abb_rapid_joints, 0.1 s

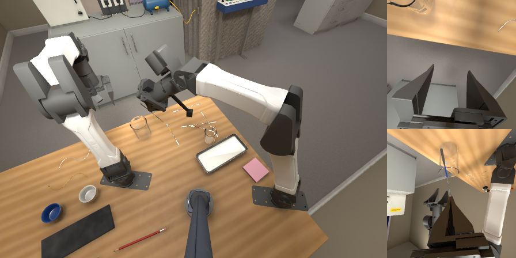R joints 64 29 62 41 70 -28, 266 208 1021, 0 78 -63, -98 -11 -15, 1. L joints -30 15 85 79 91 3, 320 450 952, 1 2 -100, -55 84 1, 75. Camera -90 9 1453, 55 7 -83, 12 -99 0
T_ROB_R: MoveAbsJ [63.9,29.1,62.0,41.1,70.3,-27.9], vmax, fine, tool0;
T_ROB_R: g_MoveTo 1.0;
T_ROB_L: MoveAbsJ [-30.0,14.8,85.1,78.9,90.8,3.4], vmax, fine, tool0;
T_ROB_L: g_MoveTo 75.0;

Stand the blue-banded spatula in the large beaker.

T_ROB_R: MoveAbsJ [65.7,32.5,58.1,34.1,70.4,-20.9], vmax, fine, tool0;
T_ROB_R: g_MoveTo 0.0;
